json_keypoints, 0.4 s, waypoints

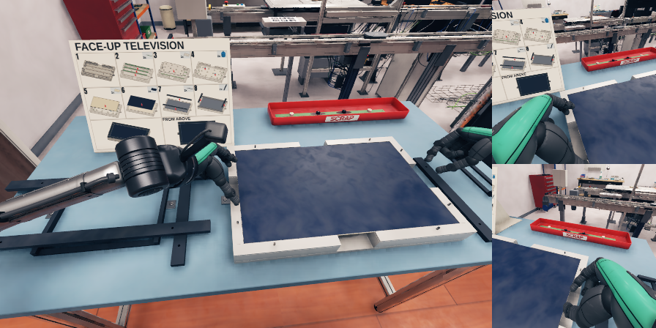R 443 -499 80, -1 55 -84, 100 -1 -2, 10, tips 15 29 124, 15 65 125, 6 43 75, -10 40 66, -21 39 60. L 442 -16 80, -1 -55 -84, -100 -2 2, 96, tips 15 11 123, 23 -104 125, 5 -100 125, -10 -40 66, -22 -39 59. Base. Head -6 40. Camera 132 -9 445, 69 -8 -72, -10 -99 1
{"right": {"points": [443.8, -565.4, 180.0, 427.6, -499.3, 80.0, 458.0, -499.6, 79.5], "thumb": [14.6, 28.8, 124.0], "index": [15.3, 65.1, 125.3], "middle": [6.5, 43.3, 74.6], "ring": [-9.8, 40.2, 66.1], "little": [-20.9, 39.4, 59.5]}, "left": {"points": [442.6, 49.5, 180.7, 383.8, -17.2, 81.4, 499.8, -15.2, 79.1], "thumb": [15.3, 11.4, 123.2], "index": [23.4, -104.4, 124.8], "middle": [5.4, -100.4, 125.1], "ring": [-9.6, -40.3, 65.6], "little": [-21.6, -38.9, 59.5]}, "base": [0.0, 0.0, 0.000], "head": [-0.106, 0.694]}

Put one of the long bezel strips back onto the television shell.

{"right": {"points": [443.8, -565.4, 180.0, 425.9, -499.3, 80.0, 459.7, -499.7, 79.5], "thumb": [14.6, 23.8, 125.0], "index": [15.3, 71.6, 126.3], "middle": [5.9, 43.8, 79.1], "ring": [-9.9, 40.1, 65.8], "little": [-21.3, 39.4, 59.0]}, "left": {"thumb": [15.4, 12.0, 123.0], "index": [23.9, -105.7, 124.3], "middle": [6.0, -106.8, 125.0], "ring": [-9.6, -40.2, 65.7], "little": [-21.4, -38.9, 59.6]}, "base": [0.0, 0.1, 0.000], "head": [-0.104, 0.691]}
